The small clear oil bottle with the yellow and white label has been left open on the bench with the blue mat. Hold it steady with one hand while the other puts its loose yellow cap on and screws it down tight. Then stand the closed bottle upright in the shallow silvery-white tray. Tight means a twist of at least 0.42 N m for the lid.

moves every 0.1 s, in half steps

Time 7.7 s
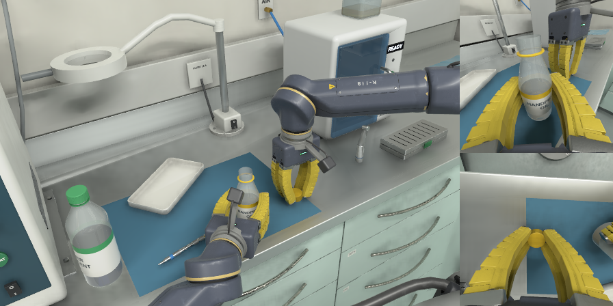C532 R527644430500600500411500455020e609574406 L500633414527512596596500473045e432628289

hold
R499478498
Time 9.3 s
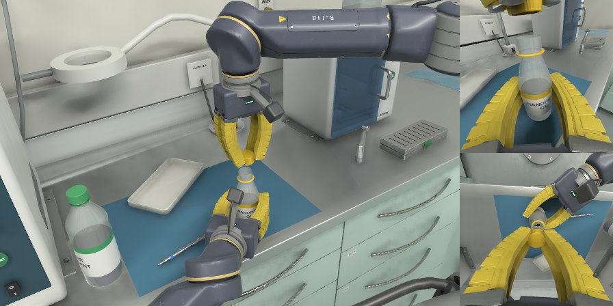C532 R499605411500600500411500455020e585549401 L500633414527512596596500473045e432628289

hold
hold
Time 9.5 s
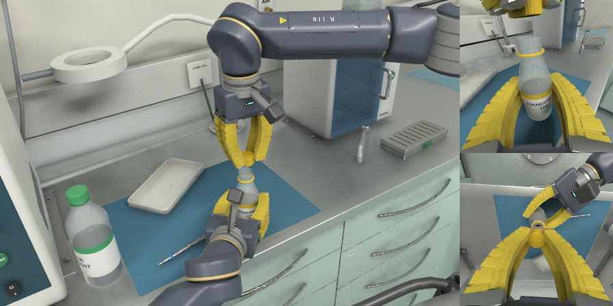C532 R499605411500600500411500455020e585549402 L500633414527512596596500473045e432628289

hold
R498508494
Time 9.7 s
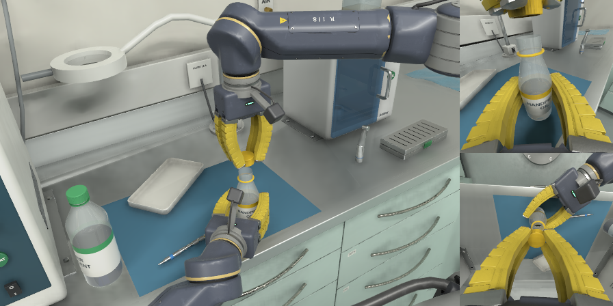C532 R499605411500600500411500455020e585549402 L500633414527512596596500473045e431628289

R496518490
R497522492
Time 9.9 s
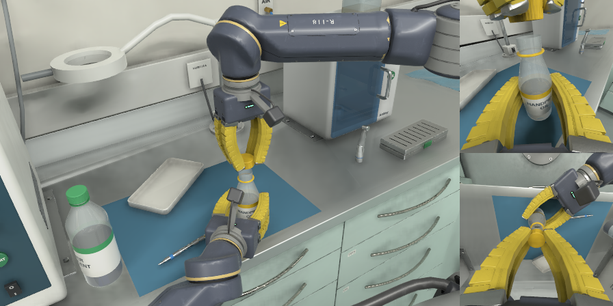C532 R499607410500600500411500455020e585551402 L500633414527512596596500473045e432628289

R499518498
R500514500
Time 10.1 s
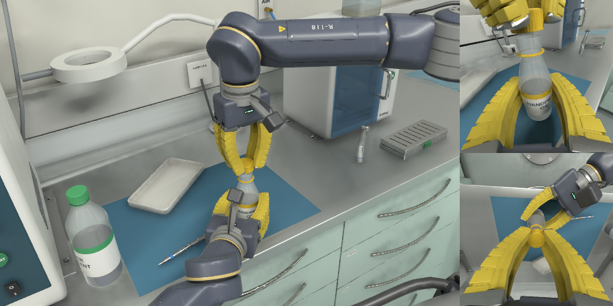C532 R499608410500600500411500455020e585552401 L500633414527512596596500473045e432628289

R500512500
R500512500
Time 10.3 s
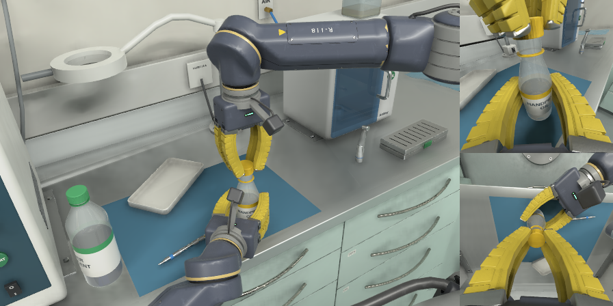C532 R499610410500600500411500455020e585553401 L500633414527512596596500473045e432628289

R500510500
R500506500
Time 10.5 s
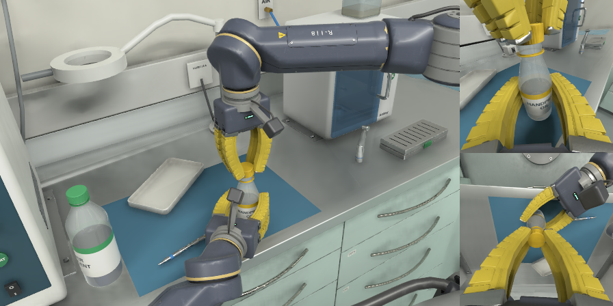C532 R499611410500600500411500455020e585553402 L500633414527512596596500473045e432628289

R500502500
hold
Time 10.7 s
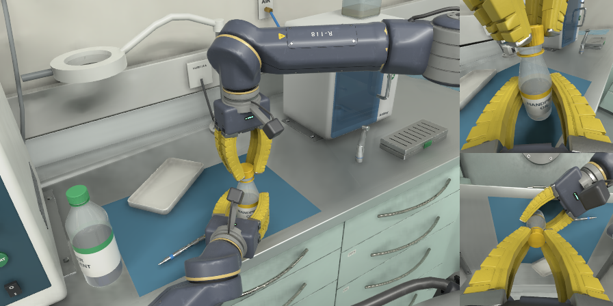C532 R499611410500600500411500455020e585554402 L500633414527512596596500473045e432628289

hold
R500504500
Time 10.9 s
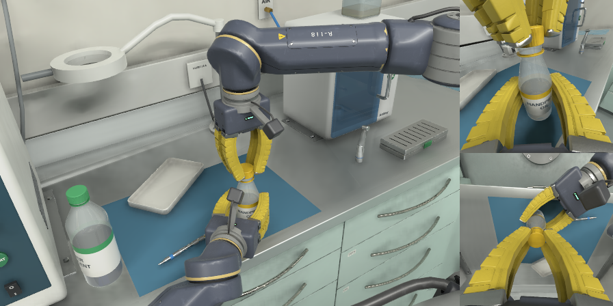C532 R499611410500600500411500455020e585554402 L500633414527512596596500473045e431628289

R500508500500504500500
R500508500500530500500
